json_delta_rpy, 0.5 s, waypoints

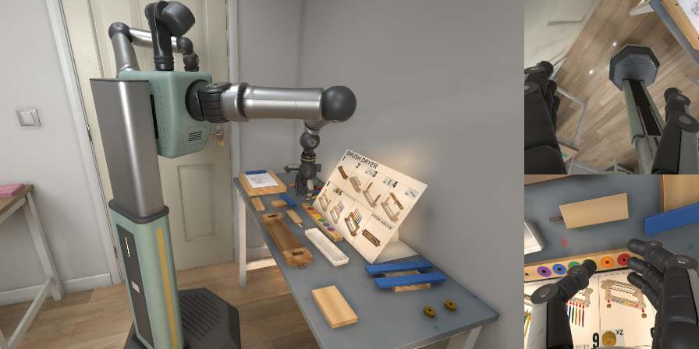R 394 -392 100, 1 1 -100, 66 75 1, 37, tips 0 -28 145, 23 27 147, 0 27 147, -23 27 146. L 398 277 395, 0 0 -100, 0 -100 0, 126, tips 0 76 145, 23 -74 147, 0 -74 147, -23 -74 147. Base. Camera -527 -842 575, 75 55 -36, 60 -80 1

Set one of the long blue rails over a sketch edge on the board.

{"right": {"position": {"x": -119.3, "y": -154.8, "z": -1.9}, "rotation": {"roll": -0.2, "pitch": 0.0, "yaw": -1.7}, "thumb": {"thumb_x": 0.0, "thumb_y": 0.5, "thumb_z": 0.0}, "index": {"index_x": 0.0, "index_y": 0.4, "index_z": -0.4}, "middle": {"middle_x": 0.0, "middle_y": -0.3, "middle_z": 0.2}, "ring": {"ring_x": 0.0, "ring_y": -0.4, "ring_z": -0.1}}, "left": {"position": {"x": -0.1, "y": -0.3, "z": -0.1}, "rotation": {"roll": 0.1, "pitch": 0.0, "yaw": 0.0}}, "base": {"forward": -0.1, "left": 0.1, "turn_left": 0.0}}
